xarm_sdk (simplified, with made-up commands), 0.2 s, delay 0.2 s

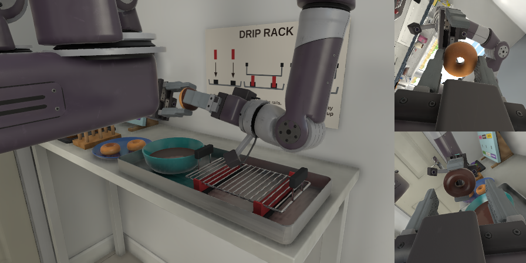R 341 -89 182, 10 99 9, 91 -6 -42, 75. L 342 -38 185, 2 -99 12, 41 12 90, 49. Base. Camera -111 -473 298, 71 64 -29, 66 -75 -4
right.set_servo_cartesian([341.0, -88.8, 181.7, -78.2, -64.5, -16.6])
right.set_gripper_position(681)
left.set_servo_cartesian([342.1, -38.4, 184.7, 82.5, 24.4, -2.3])
left.set_gripper_position(446)
base.move(0.0, 0.0, 0.0)

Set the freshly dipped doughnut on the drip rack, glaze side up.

right.set_servo_cartesian([340.9, -72.9, 183.7, -78.3, -64.5, -16.6])
left.set_servo_cartesian([342.1, -38.4, 184.6, 82.5, 24.4, -2.2])
left.set_gripper_position(445)
